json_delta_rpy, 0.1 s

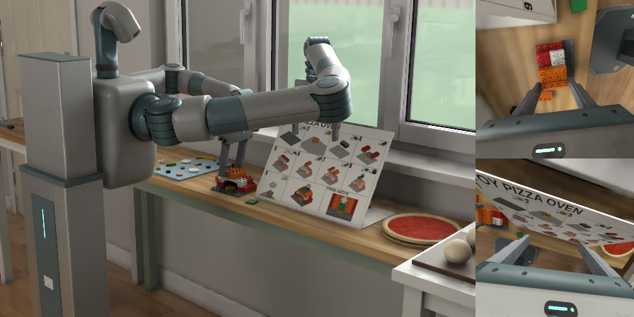R 543 -375 241, 0 0 -100, 13 -99 0, 128. L 514 -39 63, -1 21 -98, -100 -5 0, 71. Base. Camera -1018 -1534 692, 70 67 -26, 69 -72 0

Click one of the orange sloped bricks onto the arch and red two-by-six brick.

{"left": {"position": {"x": 0.1, "y": 1.7, "z": 13.6}, "rotation": {"roll": -1.1, "pitch": 0.3, "yaw": 0.0}, "grip": 0.61}}
